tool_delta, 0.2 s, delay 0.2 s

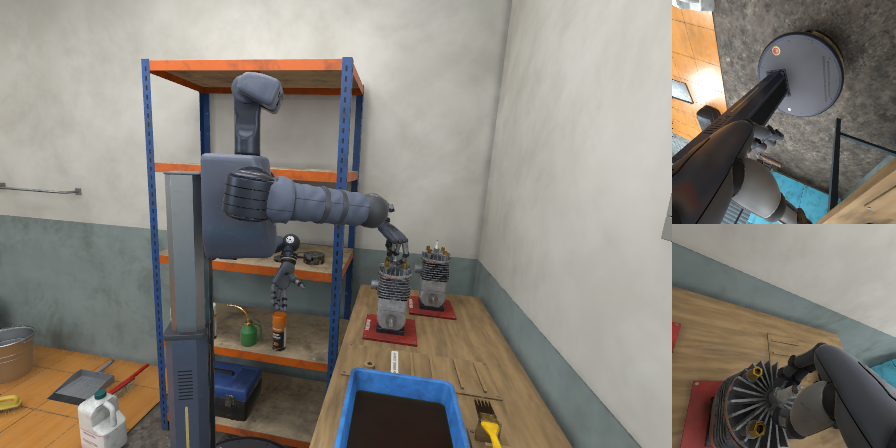R 232 328 1133, 1 100 3, 75 1 -66, 18, tips 14 30 124, 24 63 125, 6 63 124, -10 42 56, -22 42 51. L -133 483 1114, 42 40 -81, 60 -80 -9, 96, tips 15 12 123, 21 -106 124, 4 -106 125, -13 -107 122, -28 -104 102. Base. Camera 602, 1 18 98, 100 -5 0

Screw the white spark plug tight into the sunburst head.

R499499500501499440505t501498500i500502500m500503500r500500500l501499500 L500500500 B500500500
